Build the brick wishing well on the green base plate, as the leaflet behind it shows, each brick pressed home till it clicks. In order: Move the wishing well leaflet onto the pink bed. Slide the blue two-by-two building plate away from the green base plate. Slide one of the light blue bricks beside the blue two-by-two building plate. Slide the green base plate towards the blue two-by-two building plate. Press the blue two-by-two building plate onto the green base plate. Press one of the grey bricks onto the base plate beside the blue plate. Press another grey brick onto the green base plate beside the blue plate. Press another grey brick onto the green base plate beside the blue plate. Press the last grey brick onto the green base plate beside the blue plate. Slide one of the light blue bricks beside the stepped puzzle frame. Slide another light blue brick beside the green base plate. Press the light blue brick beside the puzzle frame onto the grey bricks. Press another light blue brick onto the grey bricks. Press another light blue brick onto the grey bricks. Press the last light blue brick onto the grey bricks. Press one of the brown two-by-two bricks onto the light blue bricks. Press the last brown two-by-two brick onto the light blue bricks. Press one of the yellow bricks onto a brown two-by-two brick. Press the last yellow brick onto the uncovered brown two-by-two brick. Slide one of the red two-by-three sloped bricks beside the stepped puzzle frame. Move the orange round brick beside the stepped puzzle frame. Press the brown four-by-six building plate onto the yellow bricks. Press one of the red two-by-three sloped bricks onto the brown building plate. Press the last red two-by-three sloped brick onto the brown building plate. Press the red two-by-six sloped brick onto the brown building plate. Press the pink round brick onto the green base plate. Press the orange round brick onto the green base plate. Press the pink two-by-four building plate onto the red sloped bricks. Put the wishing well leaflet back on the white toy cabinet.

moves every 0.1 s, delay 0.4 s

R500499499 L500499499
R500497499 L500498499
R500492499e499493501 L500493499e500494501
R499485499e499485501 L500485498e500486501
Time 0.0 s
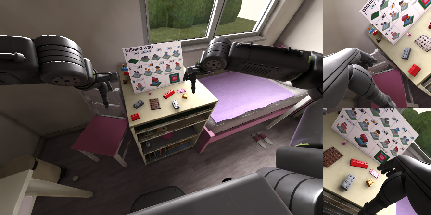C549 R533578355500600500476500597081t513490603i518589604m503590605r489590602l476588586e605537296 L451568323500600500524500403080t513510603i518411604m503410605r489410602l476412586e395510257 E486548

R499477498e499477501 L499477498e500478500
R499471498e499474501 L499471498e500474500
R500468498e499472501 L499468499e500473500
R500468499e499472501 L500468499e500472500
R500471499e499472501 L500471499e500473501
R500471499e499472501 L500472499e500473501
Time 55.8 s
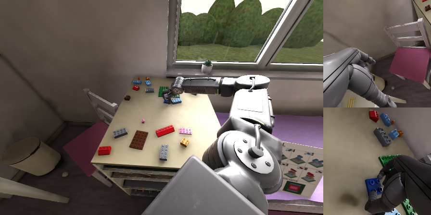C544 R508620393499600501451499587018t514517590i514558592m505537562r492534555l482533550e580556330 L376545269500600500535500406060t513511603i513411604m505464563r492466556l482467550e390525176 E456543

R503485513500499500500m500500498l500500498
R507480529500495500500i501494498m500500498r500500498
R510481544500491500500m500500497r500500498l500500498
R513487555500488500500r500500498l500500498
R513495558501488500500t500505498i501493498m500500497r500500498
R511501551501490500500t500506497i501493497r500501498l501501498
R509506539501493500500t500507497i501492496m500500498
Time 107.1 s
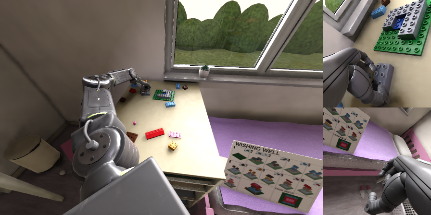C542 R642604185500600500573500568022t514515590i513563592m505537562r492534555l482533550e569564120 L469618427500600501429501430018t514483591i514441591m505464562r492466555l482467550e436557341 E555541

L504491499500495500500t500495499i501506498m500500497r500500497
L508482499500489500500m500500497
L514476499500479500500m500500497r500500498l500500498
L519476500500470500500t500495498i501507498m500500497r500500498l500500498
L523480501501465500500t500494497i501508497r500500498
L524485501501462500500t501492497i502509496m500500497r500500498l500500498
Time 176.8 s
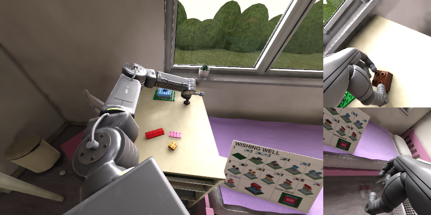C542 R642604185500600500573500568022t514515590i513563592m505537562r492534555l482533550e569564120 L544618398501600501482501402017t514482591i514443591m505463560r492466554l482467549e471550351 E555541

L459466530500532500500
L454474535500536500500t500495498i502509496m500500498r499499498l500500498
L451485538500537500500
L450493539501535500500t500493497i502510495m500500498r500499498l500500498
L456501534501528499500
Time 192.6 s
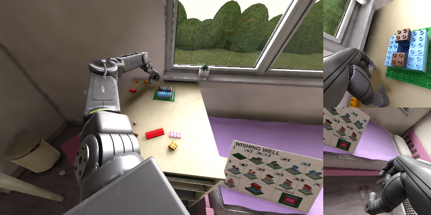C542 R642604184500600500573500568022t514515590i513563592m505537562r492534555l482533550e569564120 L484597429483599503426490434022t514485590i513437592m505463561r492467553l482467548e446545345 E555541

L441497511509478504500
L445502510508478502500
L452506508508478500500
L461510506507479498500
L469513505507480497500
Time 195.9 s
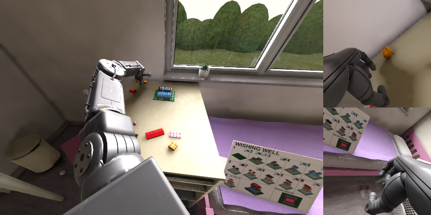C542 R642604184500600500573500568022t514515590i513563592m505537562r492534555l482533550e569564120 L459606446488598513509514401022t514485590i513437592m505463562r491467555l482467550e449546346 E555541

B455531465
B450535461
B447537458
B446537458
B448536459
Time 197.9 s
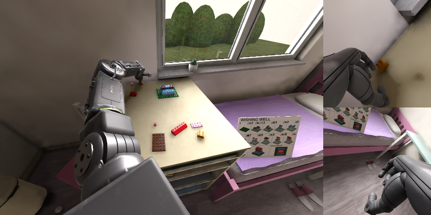C542 R642604184500600500573500568022t514515590i513563592m505537562r492534555l482533550e569564120 L459606446488598513509514401022t514485590i513437592m505463562r491467555l482467550e449546347 E555541

L471484500503497501500
L464484499503496501500
L460487498503495501500
L460492496502495501500
L463499495501496501500
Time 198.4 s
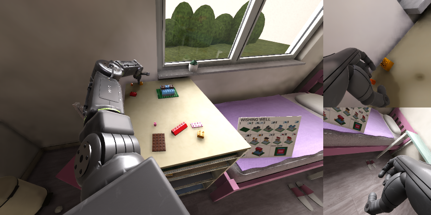C542 R642604184500600500573500568022t514515590i513563592m505537562r492534555l482533550e569564120 L454604446487598514510515402022t514485590i513437592m505463562r491467555l482467550e447546346 E555541

L470507494500496500500e483528493
L480514494499497500500e490533494
L493519495498498499500e497536496
L506520497497500499500e505534499
L519518499497502499500e512531503
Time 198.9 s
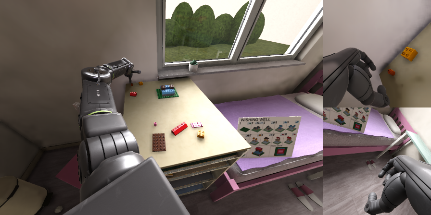C542 R642604185500600500573500568022t514515590i513563592m505537562r492534555l482533550e569564120 L438600446485598516516519403022t514485590i513437592m505463562r491467555l482467550e438551342 E555541

L529514502498503499500e517527504
L535508504499504499500e521522507
L537503505499504499500e524517508
L536499505500504500500e522512507
L530496504500504500500e519508506
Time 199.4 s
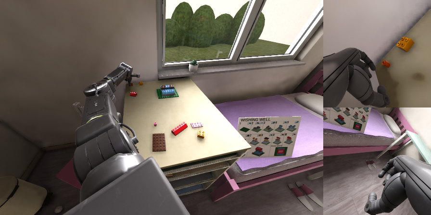C542 R642604185500600500573500568022t514515590i513563592m505537562r492534555l482533550e569564120 L437607444486598513518515403022t514485590i513437592m505463562r491467555l482467550e437565341 E555541

L522495503
L513496501
L506498500
hold
hold
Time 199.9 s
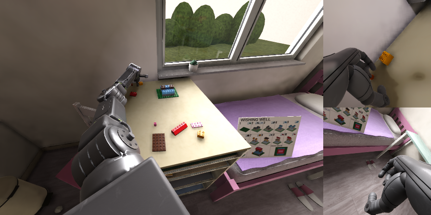C542 R642604184500600500573500568022t514515590i513563592m505537562r492534555l482533550e569564120 L453609446488599512512513402022t514485590i513437592m505463562r491467555l482467550e446572344 E555541

hold
Lt501499501i500498500m500500501
Lt517490503i500487504m500500510r500501503
Lt536473499i501471505m498483534r500496523l501501507
Lt541457488i506454495m498442540r497466544l495487531
Lt525447475i506458486m499414515r493422530l486453534
Lt503452470i507474486m501429492r493420505l483435515
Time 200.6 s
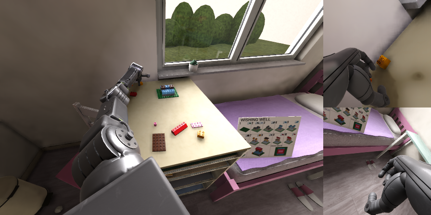C542 R642604184500600500573500568022t514515590i513563592m505537562r492534555l482533550e569564120 L456609447488599512511513402022t514485590i513437592m505463562r491467555l482467550e448573345 E555541

Lt491469480i505490491r499449486l487446493
Lt488484490i503496496l496471485
Lt492495498m500494494r501492493l501490492
L500502499t495498500r500494494l501496496
L500511499501501500500
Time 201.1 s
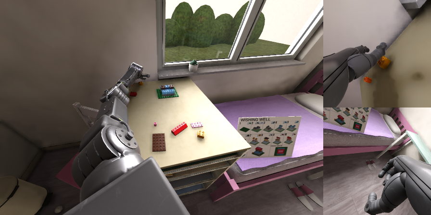C542 R642604184500600500573500568022t514515590i513563592m505537562r492534555l482533550e569564120 L456609447488599512511513402029t558422567i520382584m504380594r484391593l467415585e448573345 E555541

L500520499r500498497
L499527499r500498497
L499529499r500498497
L500528499
L500522499
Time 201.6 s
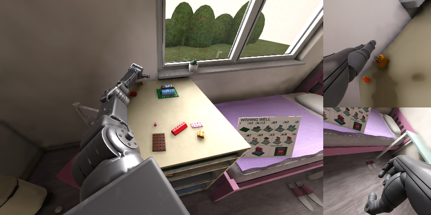C542 R642604185500600500573500568022t514515590i513563592m505537562r492534555l482533550e569564120 L456611447488598513511514402025t547413562i522379581m504372586r485380584l466397572e448573345 E555541

L500513499
L501505497
L503501490
L506500482
L509500474m500502502
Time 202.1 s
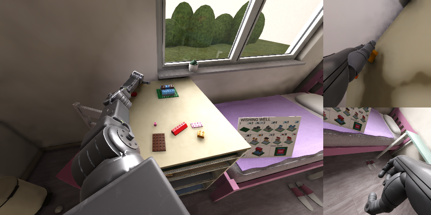C542 R642604184500600500573500568022t514515590i513563592m505537562r492534555l482533550e569564120 L456622447488598513510514402025t547413562i522379581m504371586r486380585l466397572e450578344 E555541

L512500469m500502503
L514500467499500499500
L516500466i501501501
L516501466m500503503
L515500467
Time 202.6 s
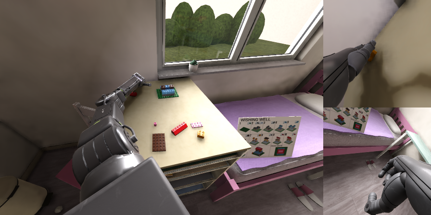C542 R642604184500600500573500568022t514515590i513563592m505537562r492534555l482533550e569564120 L458623441488598514511515402026t547413562i522378580m504370584r486380585l466397572e443578341 E555541

L513500467i500501501
L512500468i500502502
L510500471m501503504
L508499477
L504497487
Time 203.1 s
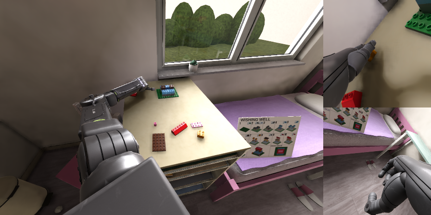C542 R642604185500600500573500568022t514515590i513563592m505537562r492534555l482533550e569564120 L465623427488598514511515402026t547413562i522379580m503370584r486380585l466397572e431575336 E555541

L502493494
L500488498m500503503e499496501
L499480499i500499500m500503503e499494502
L499471500i500499499m500499498e499493502
L499467500m500497497e500493503
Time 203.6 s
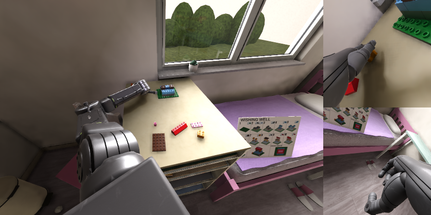C542 R642604185500600500573500568022t514515590i513563592m505537562r492534555l482533550e569564120 L469622417488598514511515402024t547413562i522380582m504371586r486380585l466397572e427581330 E555541

L500470500i500499499e500493503
L500477499i500499499e500494502
L499486499i500498497
Lm500500499
hold
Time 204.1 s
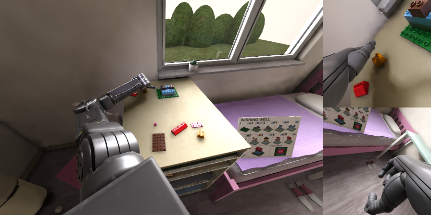C542 R642604185500600500573500568022t514515590i513563592m505537562r492534555l482533550e569564120 L469614417489598513511514402024t547413562i522381583m504372587r486380585l466397572e426578331 E555541

Li500499499m499500500
Li500498498
hold
Li500500499r500499499
Lt506504502i499503503m500504504
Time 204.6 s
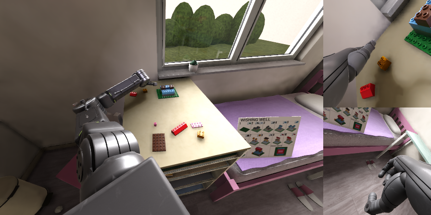C542 R642604185500600500573500568022t514515590i513563592m505537562r492534555l482533550e569564120 L469608417488598513511514402024t547413562i522381583m504371585r486380584l466397572e426577331 E555541

Lt518523514i496511511m500525516r500515511l500503503
Lt515548530i493520517m500569513r503555516l504528515
Lt490569538i492523516m501584480r505581491l512560505
Lt452577529i495522512m502562463r505566461l514563479
Lt452553514r503532459l508541465
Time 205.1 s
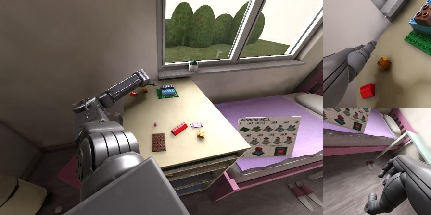C542 R642604185500600500573500568022t514515590i513563592m505537562r492534555l482533550e569564120 L469608417488598513511514402024t548413563i522381582m503372587r486380584l466397572e426577331 E555541

Lt467530500l506512475
Lm500501494
Lt495505498m500500496r500500496l502500496
Lm500500496l501499497
hold
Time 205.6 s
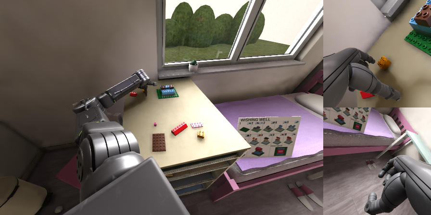C542 R642604185500600500573500568022t514515590i513563592m505537562r492534555l482533550e569564120 L469608417488598513511514402054t521503605i513410603m505463568r491466561l480468557e426577331 E555541

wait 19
L495492501500501500500t500493501i499506501
L489484502500503499500t500489499i499512496
L477475505498507498500t500486494i500516489
L466471508497511497500t500487491i500511492
L455473511496515497500t500493498i500503501m500500499r500499499l500500499
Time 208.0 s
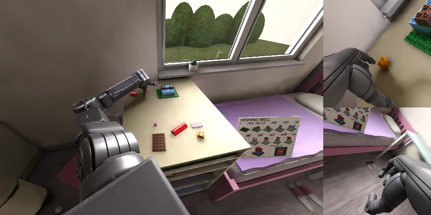C542 R642604185500600500573500568022t514515590i513563592m505537562r492534555l482533550e569564120 L469608417488598513511514402060t513511603i513411604m505464562r492467556l482467551e426577331 E555541

L448478513495518496500t500500498i500500498m500499500r500499500
L444484514495520496500t500500496i500500497
L442490514495521497500t500497498i501503498r500500499
L443496514495519498500t500501498i500500498r500501500
L447501513496517498500t500500499i500500499
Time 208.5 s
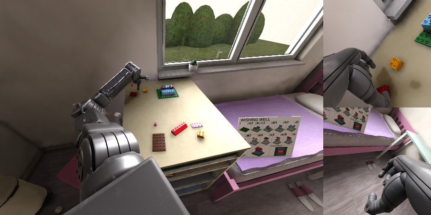C542 R642604185500600500573500568022t514515590i513563592m505537562r492534555l482533550e569564120 L461600419492599511502511401035t513494597i513429596m505464562r492467556l482467551e425579329 E555541

L456505511497512499500t500498500i500503499m500500499r500500499
L467507508498508500500t500500498i500500499m500501500r500500501
L481505504t500499500i500501499r500499500
L491502501t500496500i500504499m500500499r500500499l500500499
Lt500501498i500499499m500500501r500500501l500500501
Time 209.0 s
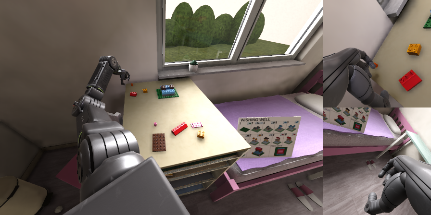C542 R642604185500600500573500568022t514515590i513563592m505537562r492534555l482533550e569564120 L435595426501600503471503404034t513493595i513430594m505463562r492467555l482467550e426573332 E555541

Lt499500500i500500499m500500501r500500501l500500501
Lt500497500i500503499m500500499r500500499l500500499
Lt500501499i500498500m501500500r499500500l501500500
Lr499500500
L500500499m500500501r500500501l500500501
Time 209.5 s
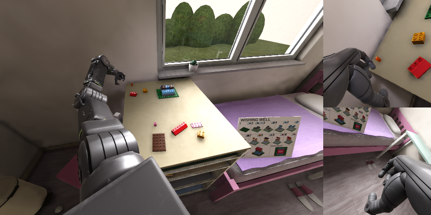C542 R642604185500600500573500568022t514515590i513563592m505537562r492534555l482533550e569564120 L426597428501600501465502406030t513491593i513432593m505464562r492466555l482467550e429568336 E555541

hold
hold
hold
B501499499
B509496493
B523491483
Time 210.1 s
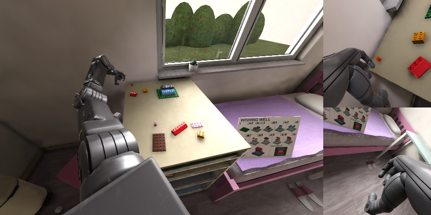C542 R642604185500600500573500568022t514515590i513563592m505537562r492534555l482533550e569564120 L426597428501600501465501406033t513492592i513430593m505464562r492466556l482467550e429568336 E555541

B536486473
B540484469
L505499501 B535486473
B522491483
hold
hold
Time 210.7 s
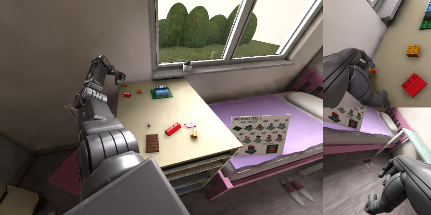C542 R643603185501600500573500568022t514515590i513563592m505537562r492534555l482533550e571564120 L427597428502600501465502406033t513492592i513430593m505464562r492466556l482467550e431568336 E555541

hold
hold
hold
hold
hold
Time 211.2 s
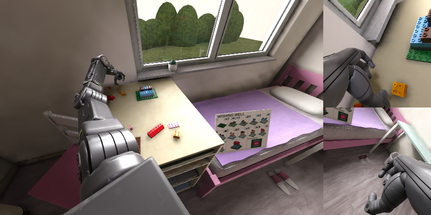C542 R641604184500600500573500568022t514515590i513563592m505537562r492534555l482533550e567564120 L425597428501600501465501406033t513492592i513430593m505464562r492466556l482467550e427568335 E555541

hold
hold
hold
L500506499
L500514499
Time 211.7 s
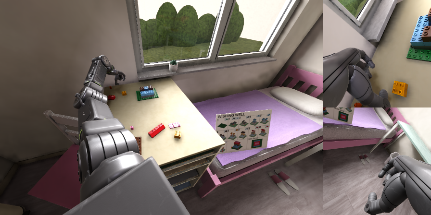C542 R642604185500600500573500568022t514515590i513563592m505537562r492534555l482533550e569564120 L427597428501600501465501406033t513492592i513430593m505464562r492466556l482467550e429568336 E555541

L500528499
L500538499
L500539499
L500532499500500500500
L500519499
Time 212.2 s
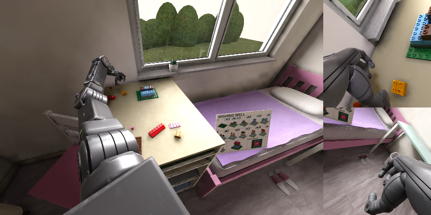C542 R642604185500600500573500568022t514515590i513563592m505537562r492534555l482533550e569564120 L427599428501600501465501406033t513492592i513430593m505464562r492466556l482467550e429569335 E555541

hold
hold
hold
hold
L500504499t500495498i500505499
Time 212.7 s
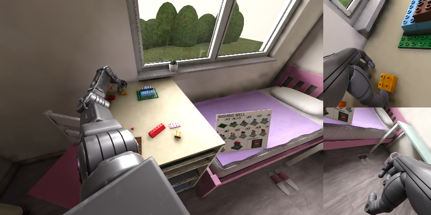C542 R642604185500600500573500568022t514515590i513563592m505537562r492534555l482533550e569564120 L427613428501600501465501406033t513492592i513430593m505464562r492466556l482467550e429574334 E555541

L500509498500501501500
L500510498
L499508499t501495500i501505500
L499505499500500500500i501505500
L499503499i501505500
L500501499t500498500i500505500
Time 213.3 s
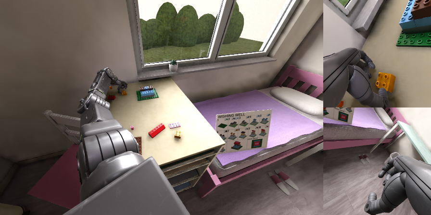C542 R642604185500600500573500568022t514515590i513563592m505537562r492534555l482533550e569564120 L427615428501600501465501406029t513489591i513432592m505464562r492466556l482467550e430575334 E555541

Li500505500
Lt500498500i500505500
Lt500498500i500500499
Lt500497499i500503499m500500499r500500499l500500499
L500499499t500496498i501504498m500500498r500500498l500500498
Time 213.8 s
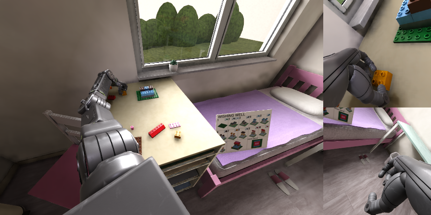C542 R642604185500600500573500568022t514515590i513563592m505537562r492534555l482533550e569564120 L427618428500600501464501407019t514484591i514439592m505464562r492466556l482467550e430576334 E555541

L501491499i501506499m500500497r500500497
L504482499m500500497l501500498
L512470499500502500500t501496499i501507498m500500497r500500498l501499498
L521461498500504500500t500495499r500500498
L532459496500506500500i501508496m500500498r500500498l500500498
L541462496500506500500t500494497i501509496m500500498r500500498l500500498
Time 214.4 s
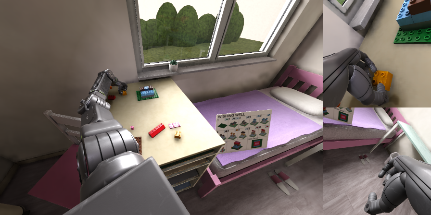C542 R642604185500600500573500568022t514515590i513563592m505537562r492534555l482533550e569564120 L427617428500600501464501407016t514481590i514442592m505463560r492466553l482467548e430576334 E555541

L548470495500507499500t501492497i502510496m500500497r500499498e500493502
L553478495500507499500t501491497i502511496r500499498l500499498e500491503
L555487494499507499500e502492503
L553495495499506500500t500490496m500499498r500499498
L544502496500505499500
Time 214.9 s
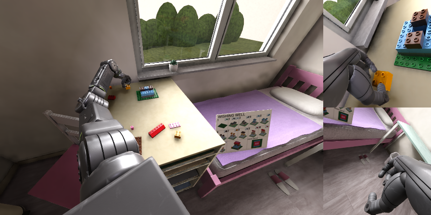C542 R642604185500600500573500568022t514515590i513563592m505537562r492534555l482533550e569564120 L439601427499600501458501409016t514482591i514442592m505463556r492466550l482466545e429573334 E555541

L533505497
L519506497500502499500
hold
hold
L500499499i502511495r499499499l500499499
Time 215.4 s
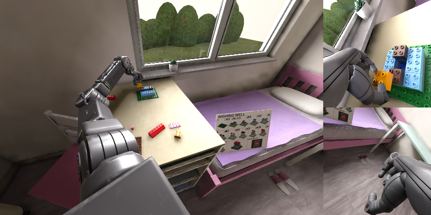C542 R642604185500600500573500568022t514515590i513563592m505537562r492534555l482533550e569564120 L460598425499600501450500413016t514481591i514442592m505462553r492465548l482466544e429570336 E555541

hold
hold
L499501500500502498500
L498503500500503497500
L498504500
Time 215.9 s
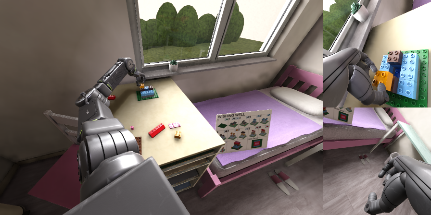C542 R642604185500600500573500568022t514515590i513563592m505537562r492534555l482533550e569564120 L464599425500600500449500414016t514481591i514442592m505462553r491464547l482465543e430570336 E555541

L499503500
L500502499
L501501499
L499501500
L497501500
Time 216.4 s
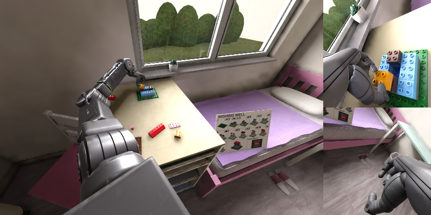C542 R642604185500600500573500568022t514515590i513563592m505537562r492534555l482533550e569564120 L464600425502600500447501415016t514481591i515442593m505462553r491464547l481465543e430570336 E555541

L497501499
L499502497
L500506498
L500511499
L499514500
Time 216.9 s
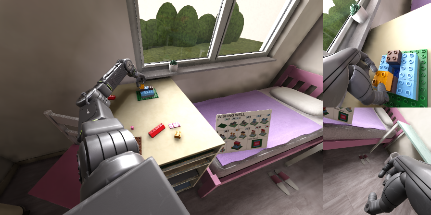C542 R642604185500600500573500568022t514515590i513563592m505537562r492534555l482533550e569564120 L464601426502600500447502415016t514481591i515442593m505462553r491464547l481465543e430570336 E555541

L499516500
L499516500t500491498
L499514501
L499509501
L499504501
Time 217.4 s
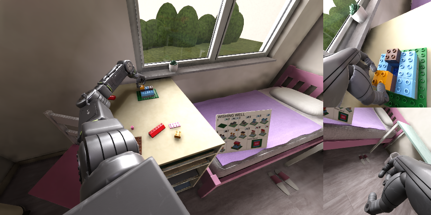C542 R642604185500600500573500568022t514515590i513563592m505537562r492534555l482533550e569564121 L464602426503600501447502415016t514481590i514442592m505462553r491464547l481465543e430571337 E555541

L499501501
L499499501
L499499501
L499499500
hold
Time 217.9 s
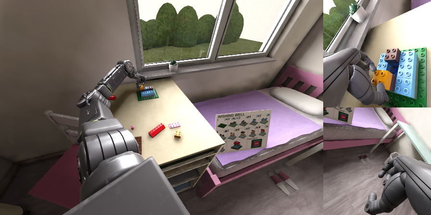C542 R642605185500600500573500568022t514515590i513563592m505537562r492534555l482533550e569564121 L464602426503600501447502415016t514481590i514441591m505462553r491464547l481465543e430572337 E555541

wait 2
L499499499t500495498i500506498
L500497499t500500499i500501500
L503492494500502500500t500501500i500499500
L508487486500504500500t500502500i500498500
L517485472501510500500t500504500i500495499m500500501r500500501l500500501e490511489
L524486459501517500500t498508500i499491499m500501504r500501504l500502502e486511486
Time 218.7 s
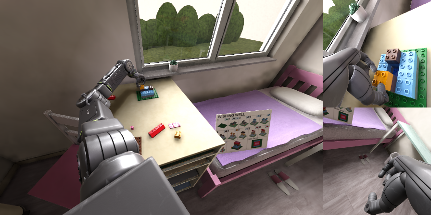C542 R642604185500600500573500568022t514515590i513563592m505537562r492534555l482533550e569564120 L464602425502600500447501415016t514481591i514442592m505462553r491464547l481465543e430571336 E555541

L530488449500524500500t499509502i499489501m500501506r500501503l501503503e482505484
L533491444499529500500t499506501i499492501m500501506r500501505l500501503e482499485
L534494443499533500500m500500505r500500503l501500502e483494487
L534497444499535500500r500499503e488494491
L533499446499536500500m500500502r500500502l500500501e491492494
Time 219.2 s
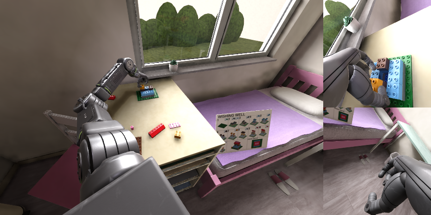C542 R642604185500600500573500568022t514515590i513563592m505537562r492534555l482533550e569564120 L470597415502600501436502423026t513488591i514435592m505463556r491465549l481466544e427574333 E555541

L532500448499536500500m500500501l500500501e495494497
L530501450499537500500l500500501e499496500
L530502451499537499500r500501501l500500501e502497503
L530504452499537499500l500500501
L529505452499537499500
